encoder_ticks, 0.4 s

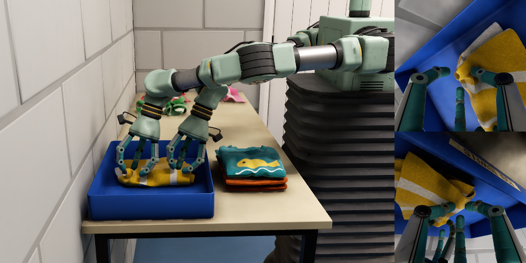R joints 77 -21 -90 46 -140 75 141, 589 249 57, 38 24 -89, -5 97 24, 22, tips 0 -19 144, 17 9 144, -17 10 144. L joints 89 19 -113 53 -122 77 -70, 717 251 56, 32 24 -92, 4 -97 -24, 46, tips 0 32 147, 26 -15 147, -27 -16 147. Torso joints 329. Base. Camera 582 1293 506, -4 -95 -31, -100 4 1
2925,1804,1029,2568,452,2900,3652,22,0,-19,144,17,9,144,-17,10,144,3065,2260,766,2647,656,2919,1250,46,0,32,147,26,-15,147,-27,-16,147,329,0,0,2048

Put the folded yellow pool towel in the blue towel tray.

2930,1810,1032,2584,451,2903,3660,45,0,-31,146,27,15,147,-27,16,147,3070,2257,762,2646,652,2924,1254,46,0,31,146,27,-15,146,-27,-16,147,329,0,0,2048
